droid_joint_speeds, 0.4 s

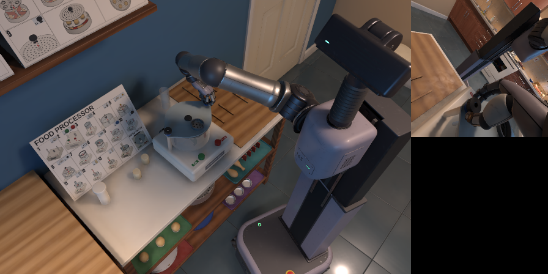R joints 115 29 -63 83 -142 89 -29, 227 -493 217, 0 0 -100, -48 88 0, 27, tips 12 19 105, 20 58 106, 5 59 105, -8 34 55. Torso joints 839. Base. Camera 663 388 1257, -27 -54 -80, -90 44 0

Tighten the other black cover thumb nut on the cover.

[0.14, 0.23, -0.16, 0.11, 0.64, 0.12, 0.90, 0.90, 0.005, 0.023, -0.010, -0.003, -0.002, -0.006, 0.000, 0.002, -0.006, 0.000, 0.000, -0.007, 0.000, 0.000, 0.000, 0.000]
